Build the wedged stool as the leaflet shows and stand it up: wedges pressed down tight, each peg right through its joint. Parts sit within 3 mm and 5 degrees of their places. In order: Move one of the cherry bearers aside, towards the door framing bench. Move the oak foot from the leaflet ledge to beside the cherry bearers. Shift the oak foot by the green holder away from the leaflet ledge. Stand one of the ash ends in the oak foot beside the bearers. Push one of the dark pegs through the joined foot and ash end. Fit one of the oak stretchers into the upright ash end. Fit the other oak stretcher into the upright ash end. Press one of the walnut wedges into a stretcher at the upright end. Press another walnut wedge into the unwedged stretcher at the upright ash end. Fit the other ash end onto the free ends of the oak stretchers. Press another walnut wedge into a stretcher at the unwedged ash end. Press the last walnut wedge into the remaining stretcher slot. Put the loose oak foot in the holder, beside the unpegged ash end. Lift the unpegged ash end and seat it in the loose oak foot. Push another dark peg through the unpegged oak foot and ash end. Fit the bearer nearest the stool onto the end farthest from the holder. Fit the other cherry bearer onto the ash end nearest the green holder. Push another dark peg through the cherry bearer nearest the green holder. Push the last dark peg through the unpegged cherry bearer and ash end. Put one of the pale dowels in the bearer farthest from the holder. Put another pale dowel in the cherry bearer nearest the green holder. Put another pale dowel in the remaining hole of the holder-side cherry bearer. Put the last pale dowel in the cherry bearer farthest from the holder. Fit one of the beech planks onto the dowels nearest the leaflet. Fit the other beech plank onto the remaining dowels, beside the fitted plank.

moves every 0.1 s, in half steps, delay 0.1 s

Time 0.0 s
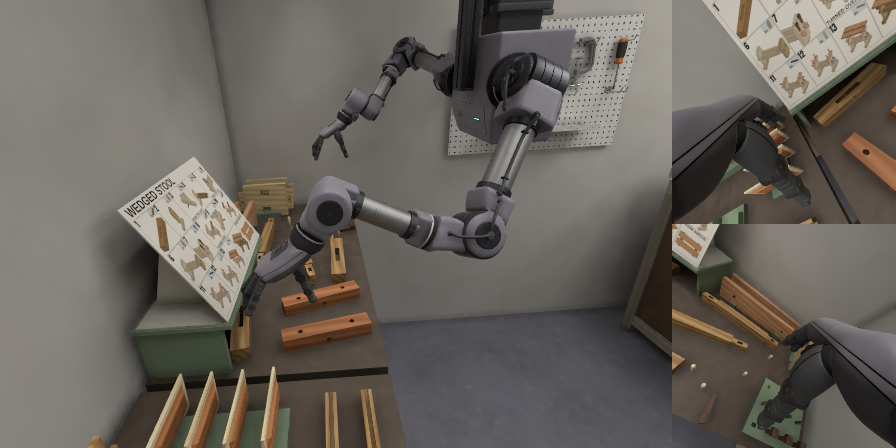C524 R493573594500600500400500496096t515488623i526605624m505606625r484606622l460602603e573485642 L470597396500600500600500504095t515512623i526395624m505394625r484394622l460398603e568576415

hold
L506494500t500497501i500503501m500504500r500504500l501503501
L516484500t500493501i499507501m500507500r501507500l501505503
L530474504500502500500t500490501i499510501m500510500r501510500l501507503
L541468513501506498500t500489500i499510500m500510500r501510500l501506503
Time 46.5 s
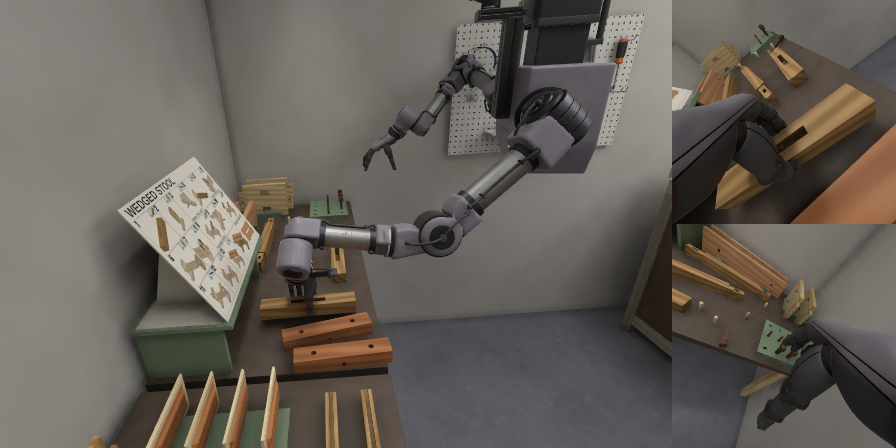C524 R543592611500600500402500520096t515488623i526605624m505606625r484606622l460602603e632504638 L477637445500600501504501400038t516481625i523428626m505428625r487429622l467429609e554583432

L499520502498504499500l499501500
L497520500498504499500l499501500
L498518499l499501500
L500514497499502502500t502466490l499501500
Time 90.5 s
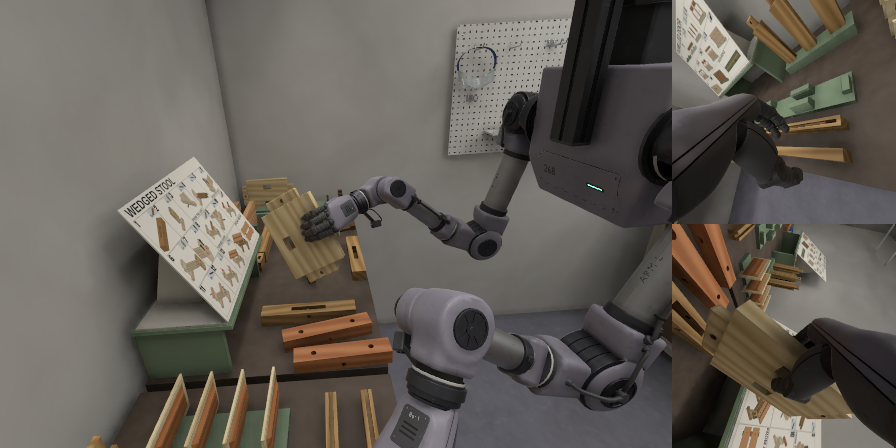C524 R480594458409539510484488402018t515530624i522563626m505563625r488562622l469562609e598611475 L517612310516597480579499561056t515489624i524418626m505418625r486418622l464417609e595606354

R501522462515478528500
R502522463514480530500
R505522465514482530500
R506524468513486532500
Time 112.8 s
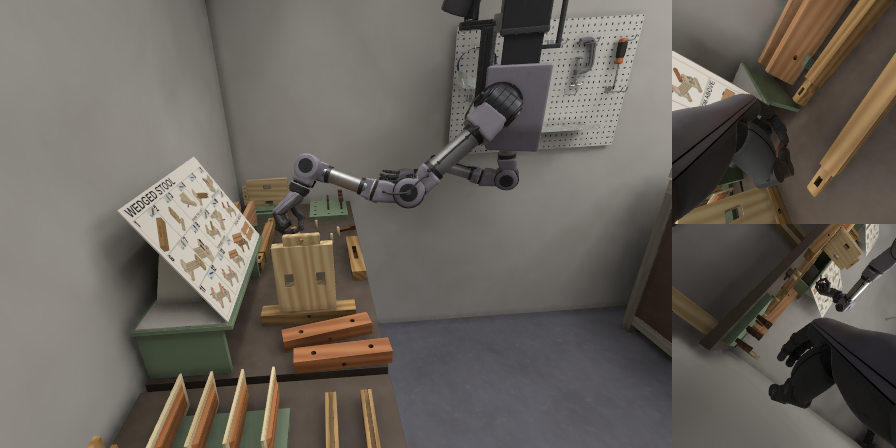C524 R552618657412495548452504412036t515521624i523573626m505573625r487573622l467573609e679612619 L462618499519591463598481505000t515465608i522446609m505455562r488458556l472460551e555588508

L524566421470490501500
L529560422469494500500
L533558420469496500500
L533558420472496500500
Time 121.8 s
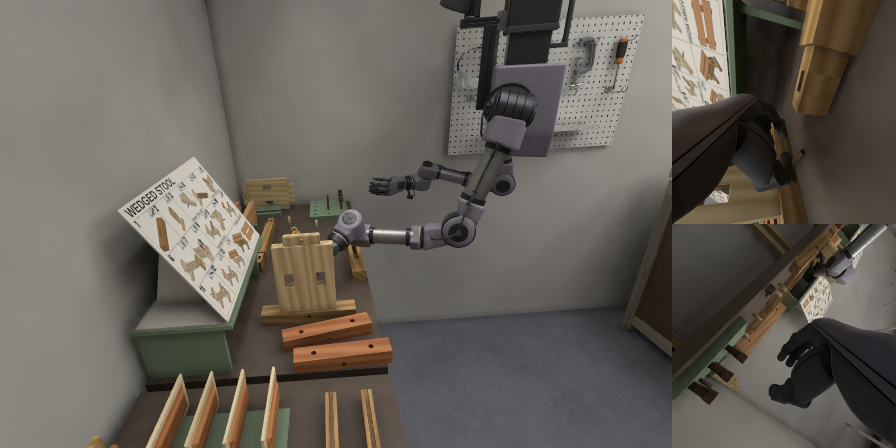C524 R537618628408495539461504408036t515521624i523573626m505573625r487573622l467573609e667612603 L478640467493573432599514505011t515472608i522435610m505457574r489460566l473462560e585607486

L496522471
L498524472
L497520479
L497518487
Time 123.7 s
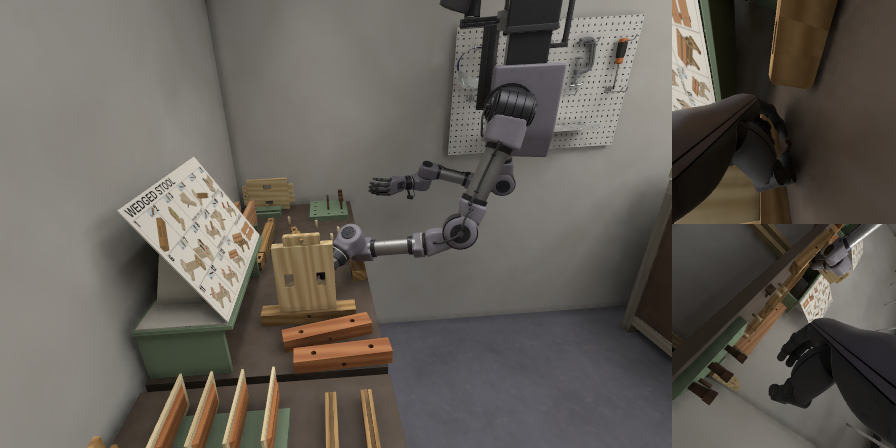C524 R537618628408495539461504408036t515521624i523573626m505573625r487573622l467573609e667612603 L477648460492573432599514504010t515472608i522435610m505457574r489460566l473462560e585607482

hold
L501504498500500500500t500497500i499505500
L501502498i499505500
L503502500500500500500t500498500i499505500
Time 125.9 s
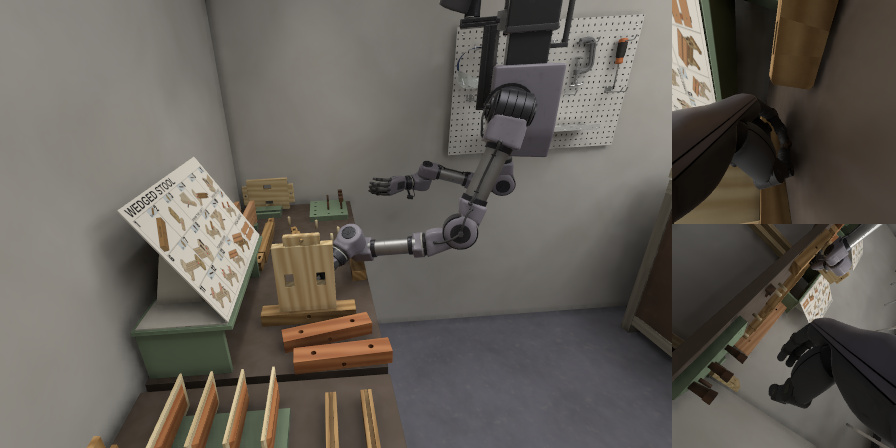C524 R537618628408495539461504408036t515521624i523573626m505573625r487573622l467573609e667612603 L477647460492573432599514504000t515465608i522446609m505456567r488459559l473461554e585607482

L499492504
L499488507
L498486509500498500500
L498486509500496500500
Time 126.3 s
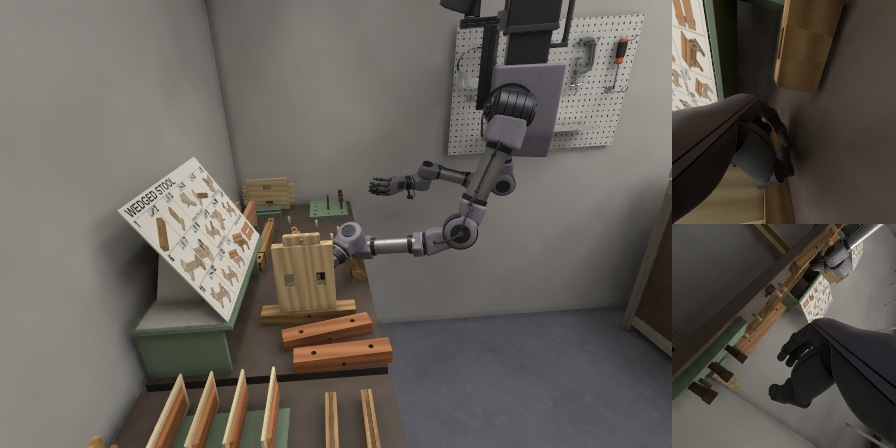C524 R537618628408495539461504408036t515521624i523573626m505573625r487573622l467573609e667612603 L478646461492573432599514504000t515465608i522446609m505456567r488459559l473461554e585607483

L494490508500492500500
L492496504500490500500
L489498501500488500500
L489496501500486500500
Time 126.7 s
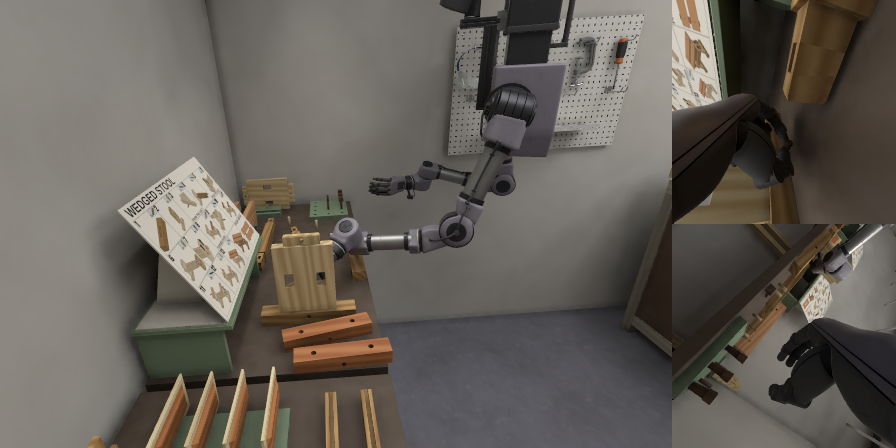C524 R537618628408495539461504408036t515521624i523573626m505573625r487573622l467573609e667612603 L476644462496573432598514510000t515465608i522446609m505456567r488459559l473461554e581606486

L490496502500488500500
L495498503500492500500
hold
hold
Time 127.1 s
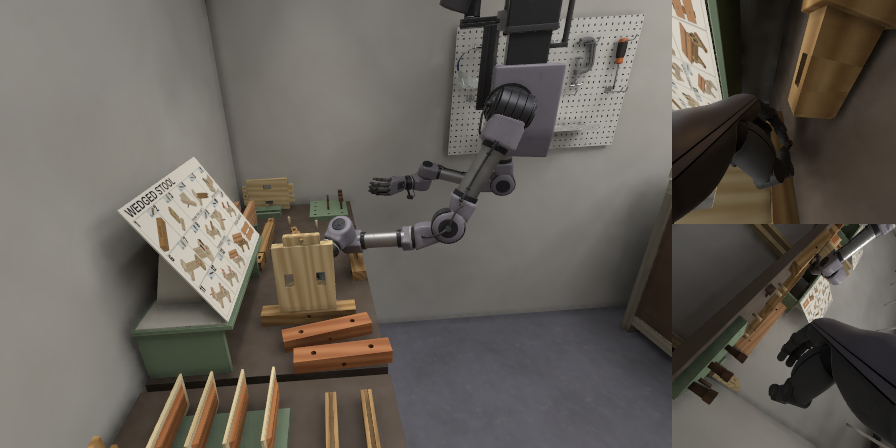C524 R537618628408495539461504408036t515521624i523573626m505573625r487573622l467573609e667612603 L475643463502573432597515518000t515465608i522446609m505456567r488459559l473461554e578604488

hold
L500500497
L500500494502500501500
L501500493503500503500
L501498490505500504500
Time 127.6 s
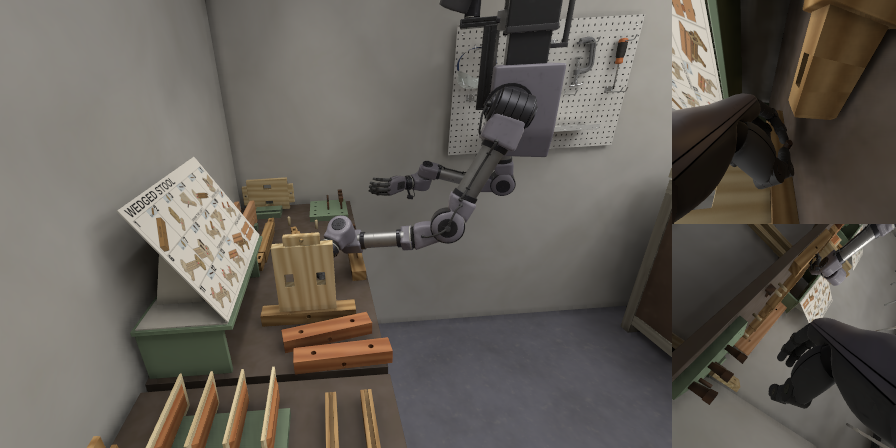C524 R537618628408495539461504408036t515521624i523573626m505573625r487573622l467573609e667612603 L475643462501574433597515518000t515465608i522446609m505456567r488459559l473461554e578604487

L501498490506500505500
L501498493
L501500496
L500500497502500501500
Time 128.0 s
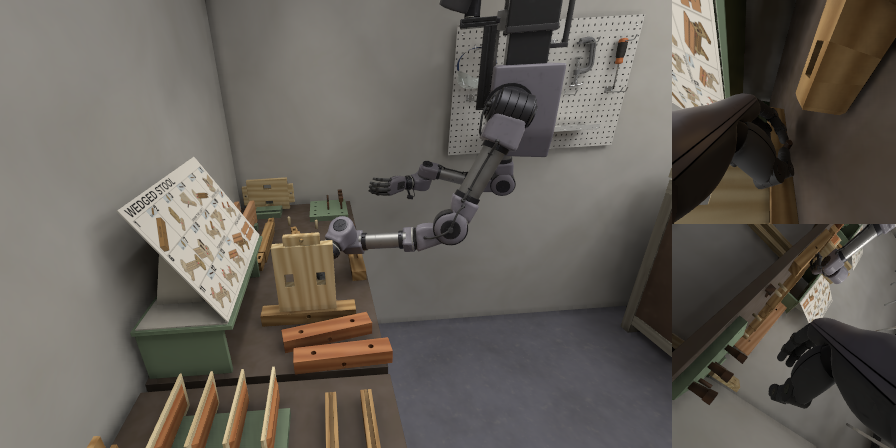C524 R537618628408495539461504408036t515521624i523573626m505573625r487573622l467573609e667612603 L475643460499576435597517519000t515465608i522446609m505456567r488459559l473461554e579605485

L501500496
L501500493
L499502492
L499500492
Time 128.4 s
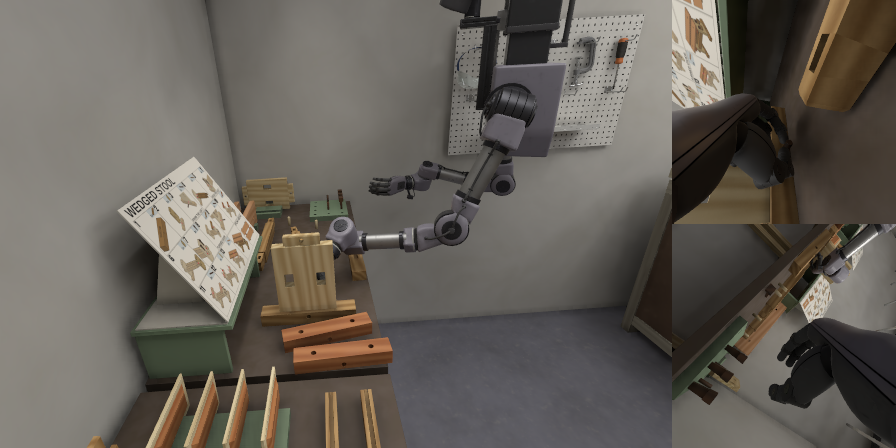C524 R537618628408495539461504408036t515521624i523573626m505573625r487573622l467573609e667612603 L475643459499576436597517519000t515465608i522446609m505456567r488459559l473461554e579605484

L501498493
hold
hold
hold
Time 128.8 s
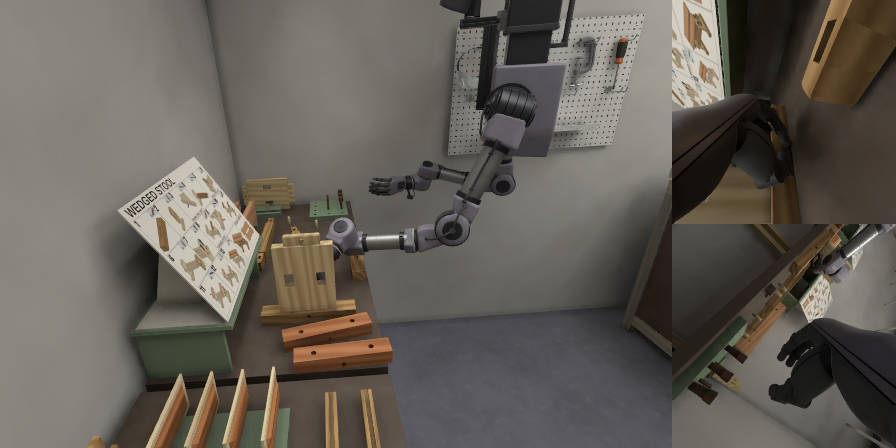C524 R537618628408495539461504408036t515521624i523573626m505573625r487573622l467573609e667612603 L475643458499576436597517519000t515465608i522446609m505456567r488459559l473461554e579605483

L498500499
L500500497
L501500493
L502500491
L501500490
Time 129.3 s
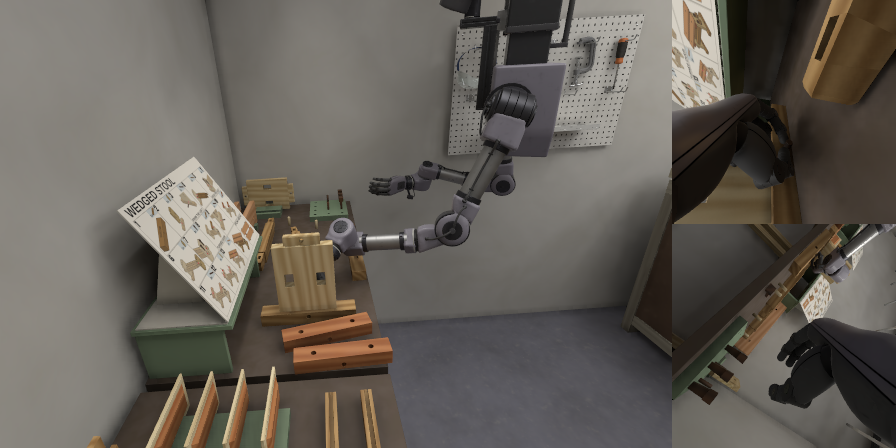C524 R537618628408495539461504408036t515521624i523573626m505573625r487573622l467573609e667612603 L475643457499576435597517519000t515465608i522446609m505456567r488459559l473461554e579605483

L499500492
L501500493500498500500
L501500493
L500500494
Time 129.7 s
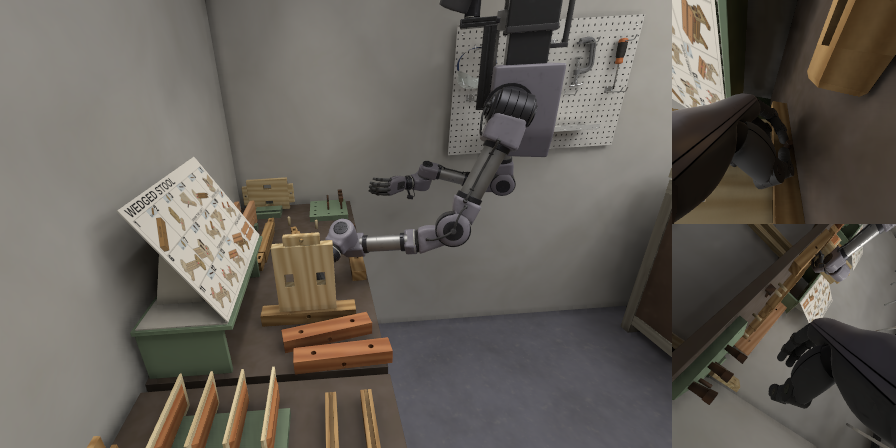C524 R537618628408495539461504408036t515521624i523573626m505573625r487573622l467573609e667612603 L475643455499576435597517520000t516465608i522446609m505456567r488459559l473461554e579604481

L500500497
hold
Lt500498499m500500501r500500501l500500501
hold
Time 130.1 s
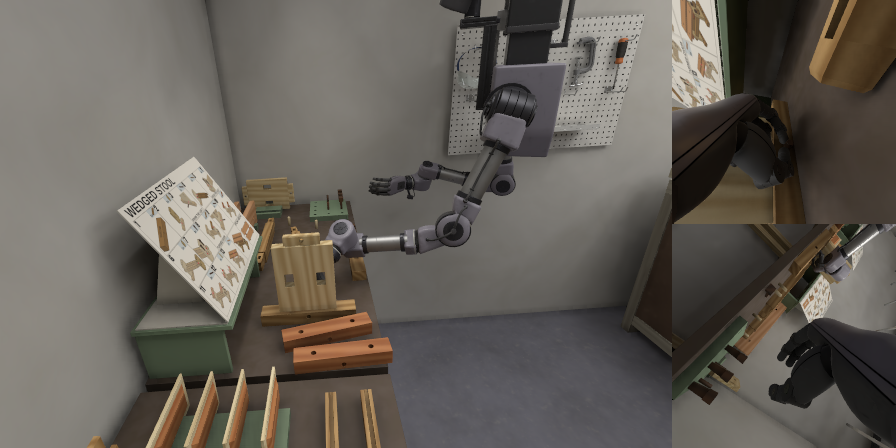C524 R537618628408495539461504408036t515521624i523573626m505573625r487573622l467573609e667612603 L475643455499576435597517520000t515465608i522446609m505456567r488459560l473461554e579604481

Lt500499500i500501500
Lt501500500i500501500m500500499r500500499l500500499
Lt500501500i500499500
hold
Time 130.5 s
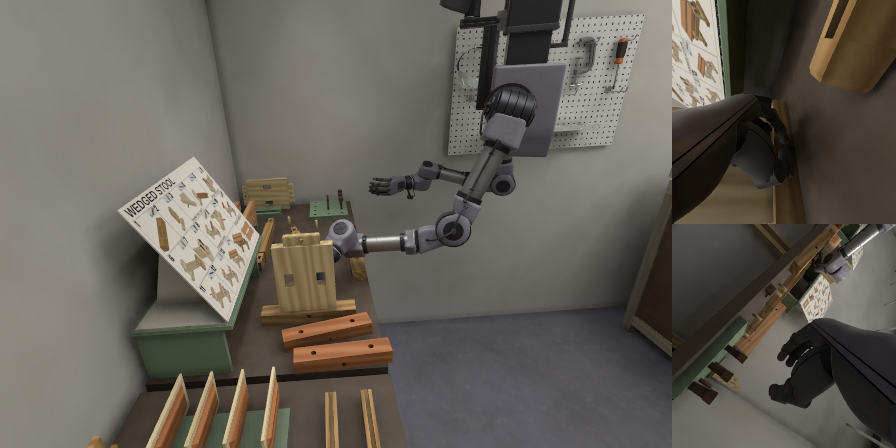C524 R537618628408495539461504408036t515521624i523573626m505573625r487573622l467573609e667612603 L475643455499576435597517520000t516466608i521446609m505456567r488459559l473461554e579604481

Lt500502500i500498500
Lt500504500i501494500m500500503r500501502l500501502
Lt500505500i501493500m500500505r500501504l500501504
Lt500503500m500500505r500501505l500501504
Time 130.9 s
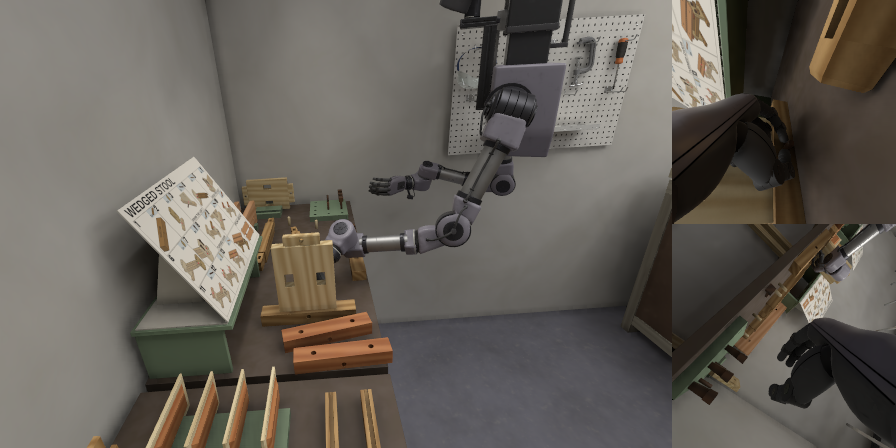C524 R537618628408495539461504408036t515521624i523573626m505573625r487573622l467573609e667612603 L475643455499576435597517520005t515469608i522440609m505457570r489460561l473462556e579604481

Lt500500501m500500504r500500504l500500503
Lr500500503l500500502
hold
Lm500500501
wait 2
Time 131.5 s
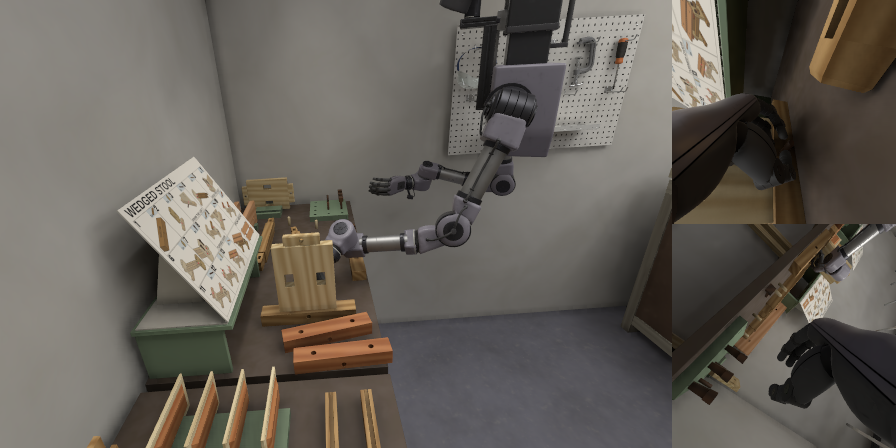C524 R537618628408495539461504408036t515521624i523573626m505573625r487573622l467573609e667612603 L475643455499576435597517520007t516469609i522438609m505457574r489460566l473462559e579604481

L500500506
L501500511
L499500520
L498500527
L498500524
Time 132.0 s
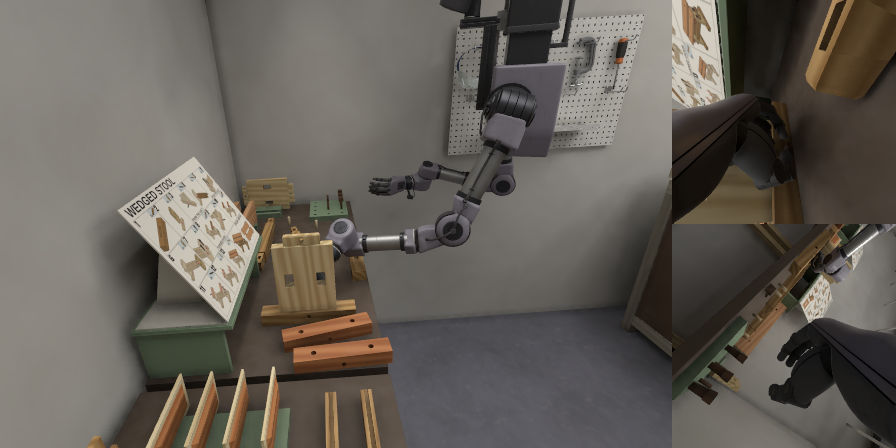C524 R537618628408495539461504408036t515521624i523573626m505573625r487573622l467573609e667612603 L475643458500576435597517520007t516469609i522438609m505457574r489460566l473462559e579605484

L499500517
hold
hold
hold
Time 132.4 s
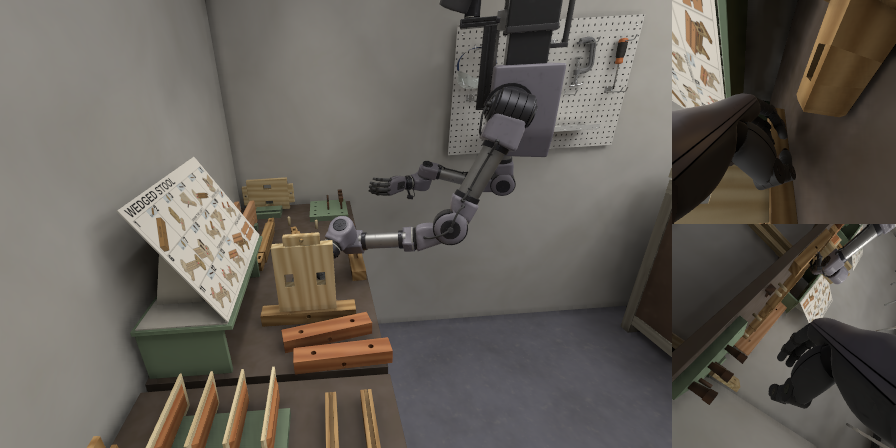C524 R537618628408495539461504408036t515521624i523573626m505573625r487573622l467573609e667612603 L475643461500576435597517520007t516469609i522438609m505457574r489460566l473462559e579605486

Lt503499501i500496503m500500501
Lt524487502i502481509m500501515r500501507l500500501
Lt542469495i505447505m500471545r500492533l501501514
Lt543452481i507431488m500418543r497450553l496478540
Lt521446468m500399512r492406530l487435537
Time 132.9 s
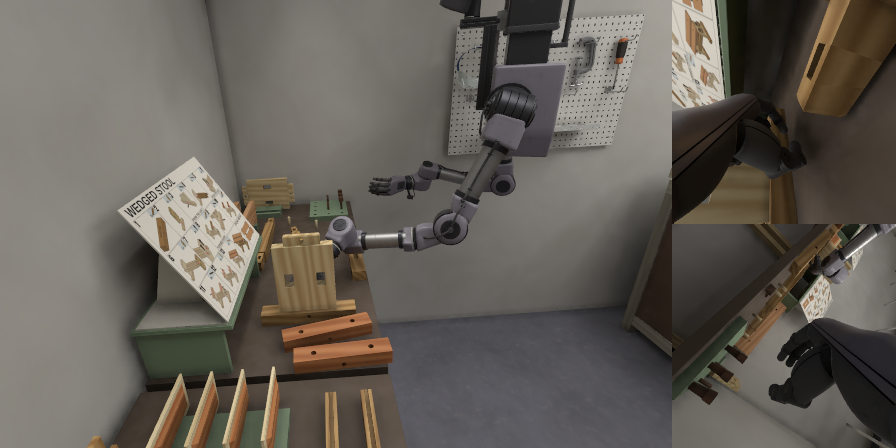C524 R537618628408495539461504408036t515521624i523573626m505573625r487573622l467573609e667612603 L475643461500576435597517520013t550450609i526399619m505444610r489458590l473464569e579605486

Lt498456470i503476485m500426485r491407495l483419510
Lt488474482i501492492r495445476l488443488
Lt491491494i500497498m500494495
Lt496503505i499505505m500523514r501506505l499498497
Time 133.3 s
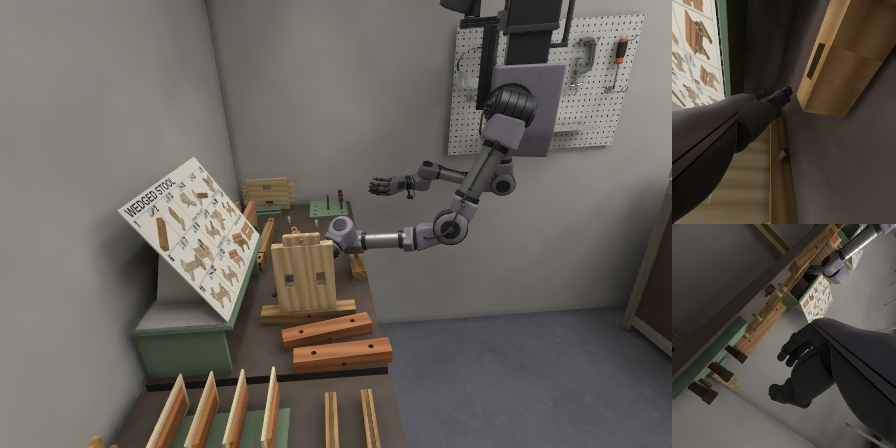C524 R537618628408495539461504408036t515521624i523573626m505573625r487573622l467573609e667612603 L475643461499576435597517520026t559398575i530360600m505352608r480358600l457383592e579605486

Lt494511513i498516514m500580512r505554523l505523512
Lt487517516i498521516m500602472r509597499l514565506
Lt478519513i498522514m500575444r507589455l516577472
Lm500527451r503548442l510551452
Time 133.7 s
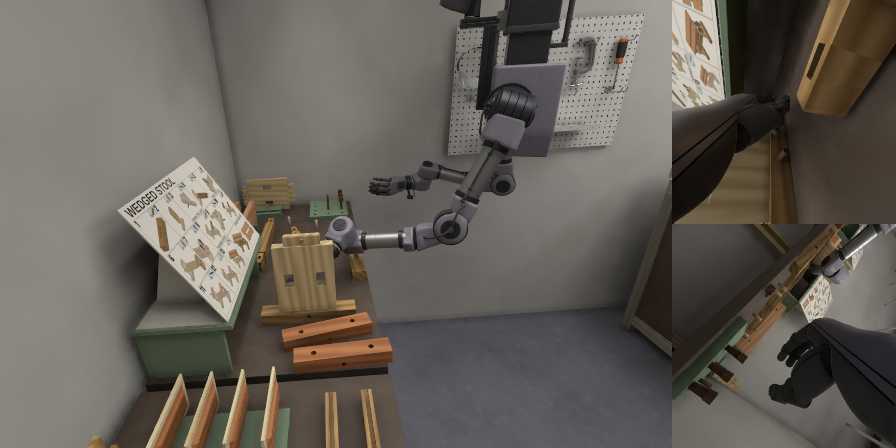C524 R537618628408495539461504408036t515521624i523573626m505573625r487573622l467573609e667612603 L475643461500576435597517520000t548411590i528378615m505450602r488438613l467431602e579605486

Lt491507502i499508504
Lt497503502m500500493l500501488
Lt498502502m500499495r500499494l500500496
L503498505502498501500t498501500i500501500
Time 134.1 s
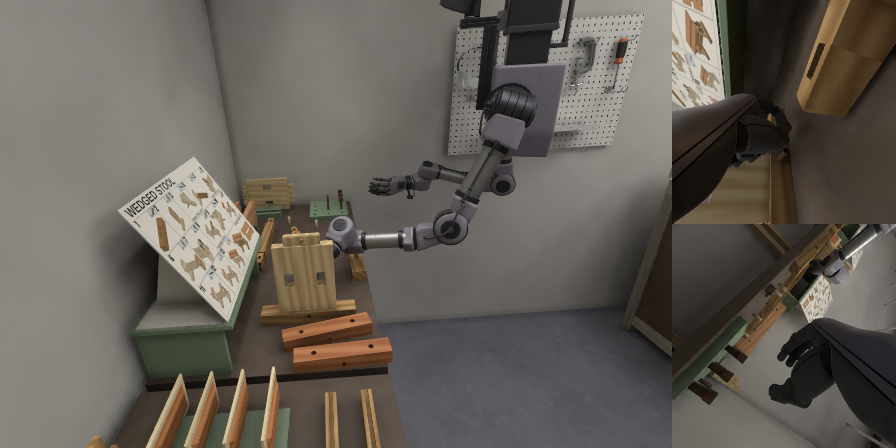C524 R537618628408495539461504408036t515521624i523573626m505573625r487573622l467573609e667612603 L475643461499576435597517520000t534421595i527389621m505461567r489464563l473464557e579605486

L510490516503496503500t499500499
L521480531506490508500
L534468547513484516500
L543466552516478518500
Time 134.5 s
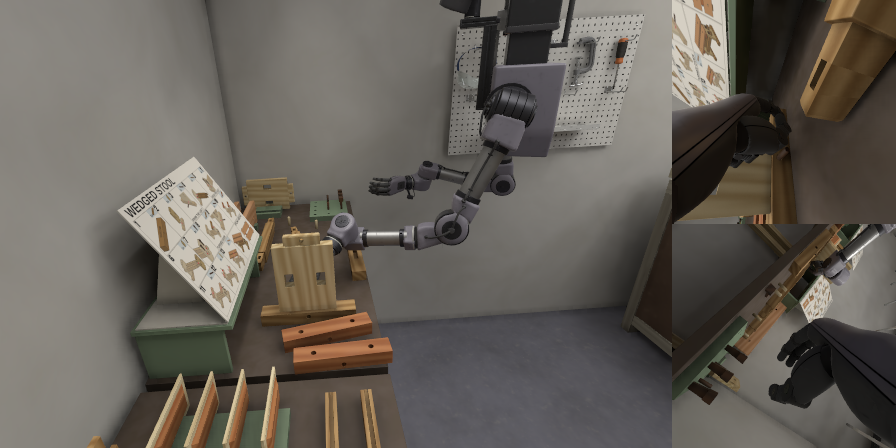C524 R537618628408495539461504408036t515521624i523573626m505573625r487573622l467573609e667612603 L478640466499579439594521526000t532422595i526390621m505460564r489463559l473464555e583607489

L548474543516476516500
L543496523514478509500
L534532500510484503500
L520548488507488501500
